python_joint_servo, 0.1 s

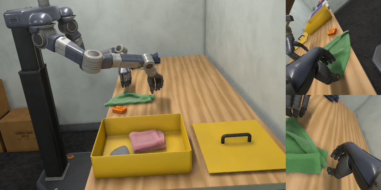R joints 23 68 -87 47 104 -55 -60, 611 -82 69, 0 0 -100, 31 95 0, 32, tips 15 23 124, 21 70 125, 4 70 125, -13 70 122, -28 73 109. L joints 43 22 -58 94 55 -86 -60, 418 76 63, 1 -5 -100, -14 99 -5, 42, tips 15 -19 125, 21 -76 125, 4 -76 126, -12 -76 121, -28 -78 109. Torso joints 626. Base. Camera 609 -1552 639, -4 93 -38, 100 1 -8
right.servo_j([0.404, 1.195, -1.516, 0.822, 1.819, -0.954, -1.052])
right.gripper.move(0.032)
right.move_thumb(0.015, 0.023, 0.124)
right.move_index(0.021, 0.070, 0.125)
right.move_middle(0.004, 0.070, 0.125)
right.move_ring(-0.013, 0.070, 0.122)
right.move_little(-0.028, 0.073, 0.109)
left.servo_j([0.759, 0.391, -1.008, 1.646, 0.960, -1.509, -1.052])
left.gripper.move(0.042)
left.move_thumb(0.015, -0.019, 0.125)
left.move_index(0.021, -0.076, 0.125)
left.move_middle(0.004, -0.076, 0.126)
left.move_ring(-0.012, -0.076, 0.121)
left.move_little(-0.028, -0.078, 0.109)
torso.move(0.626)
base.move(0.000, 0.000, 0.000)

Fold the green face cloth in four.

right.gripper.move(0.033)
right.move_thumb(0.015, 0.023, 0.125)
right.move_index(0.021, 0.071, 0.126)
right.move_little(-0.028, 0.074, 0.109)
left.servo_j([0.770, 0.404, -0.996, 1.598, 0.981, -1.506, -1.103])
left.move_thumb(0.015, -0.018, 0.125)
left.move_middle(0.004, -0.076, 0.125)
left.move_little(-0.028, -0.077, 0.109)
